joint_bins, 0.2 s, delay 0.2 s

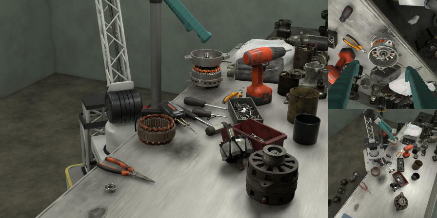R joints 0 -31 120 41 89 -86, 256 270 244, 3 66 -75, -100 5 1, 154. Torso joints 148. Camera 1947 -485 715, -86 31 -41, 34 94 0

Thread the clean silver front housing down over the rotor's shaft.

done
